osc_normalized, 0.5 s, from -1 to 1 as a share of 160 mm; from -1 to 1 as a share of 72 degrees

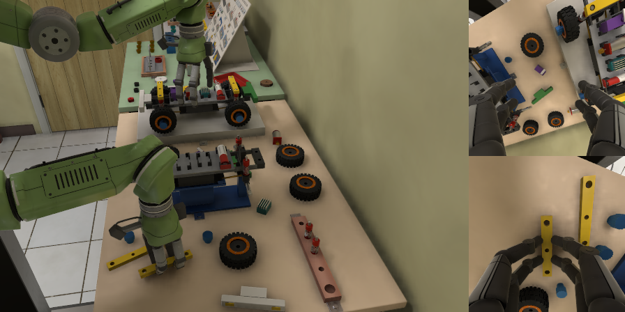R 333 -125 27, 0 0 -100, -33 94 0, 11, tips 19 -13 147, 18 14 147, -18 13 146, -18 -14 146. L 442 270 211, 0 0 -100, 43 90 0, 100, tips 18 58 147, 18 -58 147, -18 -58 147, -18 58 147. Base. Camera 384 -670 670, 14 80 -58, 99 -17 0

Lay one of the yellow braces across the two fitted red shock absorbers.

[0.231, 0.234, 0.581, 0.002, 0.001, 0.257, 1.00, 0.000, 0.000, 0.000, 0.000, 0.000, 0.000, 0.000, 0.000, 0.000, 0.000, 0.000, 0.000, -0.002, -0.001, 0.001, 0.000, 0.000, 0.000, -0.59, 0.000, 0.000, 0.000, 0.000, 0.000, 0.000, 0.000, 0.000, 0.000, 0.000, 0.000, 0.000, 0.000, 0.000, 0.000]
